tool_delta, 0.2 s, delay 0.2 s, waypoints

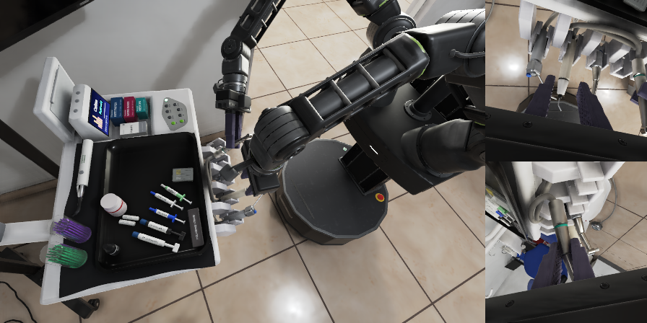R 26 567 372, 2 54 -84, 62 66 43, 16. L 67 546 242, -8 99 11, -26 -13 96, 34. Camera 1364, 8 87 49, 100 -10 0

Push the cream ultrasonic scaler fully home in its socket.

R503504501498500502490 L494499560498512502500
